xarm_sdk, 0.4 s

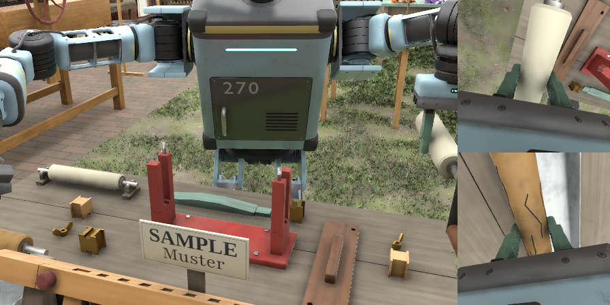R 605 -511 113, 23 -7 -97, 93 -29 24, 44. L 529 313 270, -1 -1 -100, -13 -99 1, 44. Base. Camera 1290 0 581, -92 -7 -39, -7 100 -1
right.set_servo_cartesian([604.6, -511.3, 113.0, 166.1, 0.1, 72.7])
right.set_gripper_position(336)
left.set_servo_cartesian([529.3, 313.3, 270.2, 179.3, 0.3, -7.4])
left.set_gripper_position(337)
base.move(0.0, 0.0, 0.0)

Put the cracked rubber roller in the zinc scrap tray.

right.set_servo_cartesian([627.1, -564.1, 49.9, 163.3, -0.1, 72.6])
right.set_gripper_position(260)
left.set_servo_cartesian([528.6, 313.4, 272.8, 179.3, 0.4, -7.4])
left.set_gripper_position(260)
base.move(0.1, -0.1, 0.0)
